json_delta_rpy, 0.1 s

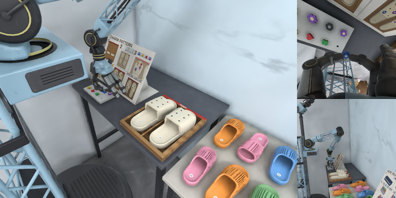R 345 154 855, -7 -14 -99, 42 -90 9, 14, tips 0 -21 158, 30 105 172, 0 17 160, -30 106 171. Camera -1 -584 1399, 53 59 -61, 75 -67 1

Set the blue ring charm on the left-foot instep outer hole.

{"arm": {"position": {"x": 6.0, "y": -13.2, "z": 4.9}, "rotation": {"roll": -0.4, "pitch": 0.2, "yaw": -8.4}, "grip": 0.00}}
